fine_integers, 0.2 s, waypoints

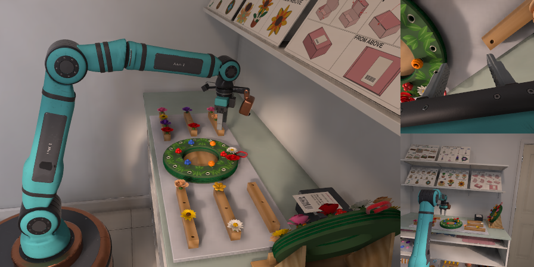R 738 235 934, 0 -1 -100, 29 96 -1, 66. Base. Camera 629 -953 1499, 2 89 -46, 100 0 4
73840,23493,93406,-4572,-31079,131,6626,0,0,0

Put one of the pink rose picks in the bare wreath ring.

72962,29731,93348,-2393,-31331,15,6626,-1,0,1
